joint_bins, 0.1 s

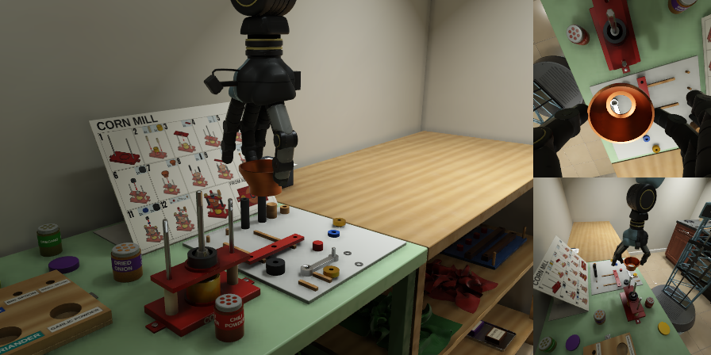R joints 20 45 2 113 -4 22 26, 627 -188 224, 0 0 -100, 75 -66 0, 83, tips 0 -56 176, 30 95 176, 0 51 178, -30 95 176. Torso joints 810. Camera 320 546 431, 37 -89 -28, -92 -38 -1

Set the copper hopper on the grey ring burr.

121 126 127 125 130 133 133 114 128 128 128 128 128 128 128 128 128 128 128 128 128
